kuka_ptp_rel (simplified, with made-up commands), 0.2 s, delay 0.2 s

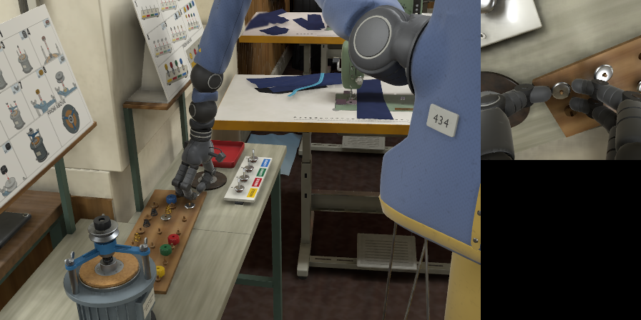R joints 28 118 -99 112 -11 1 67, 152 -857 19, 16 -6 -99, 94 30 13, 27, tips 0 -26 159, 15 24 160, -15 24 160. Torso joints 746. Base. Camera 1063 538 936, -55 -71 -44, -78 63 -4

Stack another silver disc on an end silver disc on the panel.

GRIP(17.5)
SET_thumb({thumb_x 0.0, thumb_y -1.2, thumb_z 0.1})
SET_middle({middle_x 0.0, middle_y -2.2, middle_z 0.0})
